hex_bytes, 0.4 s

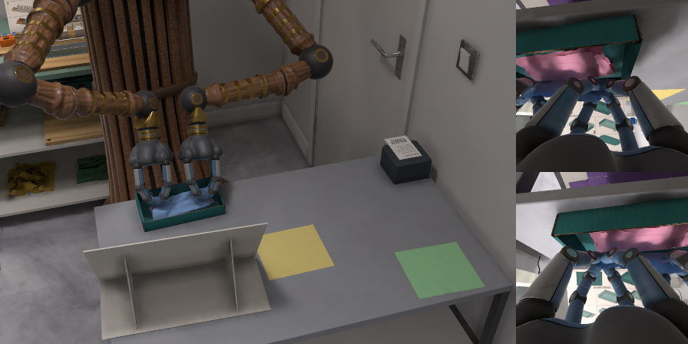R -304 1244 1421, 11 82 -56, 80 -41 -44, 7, tips 0 -13 176, 11 -1 175, -1 13 176, -13 0 174. L -164 1245 1446, 10 82 -56, 59 40 70, 6, tips 0 12 177, 11 1 178, -1 -13 178, -11 -1 177. Base. Camera 1296, 0 62 78, 100 1 0

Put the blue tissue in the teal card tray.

8577A4830800800800FFF80080080080080080080080080080080080086285783A800800800FFF800800800800800800800800800800800800800800800
